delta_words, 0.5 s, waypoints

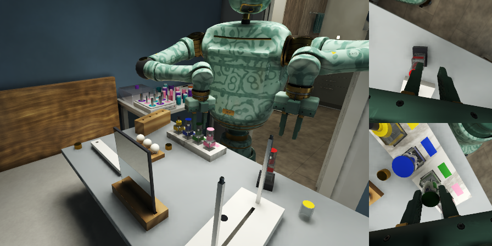R 67 370 804, 0 100 0, 94 0 33, 30. L 329 296 605, 0 100 -1, 81 0 -58, 28. Base. Camera 1275, 1 41 91, 100 -2 0

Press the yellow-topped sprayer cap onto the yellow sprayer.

R right 0 open 12 L down 1 near 1 tipaway 0 open 23 B500500500
